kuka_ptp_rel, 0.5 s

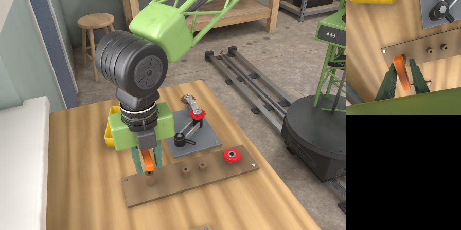R joints -2 64 48 0 68 114, 1141 45 57, 0 0 -100, -93 38 0, 30. Torso joints 520. Camera 1354 425 517, -48 -64 -60, -77 64 -7

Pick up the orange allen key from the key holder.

PTP_REL {A1 0.01, A2 0.43, A3 0.26, A4 0.00, A5 -0.68, A6 -0.01}
GRIP(0.1)
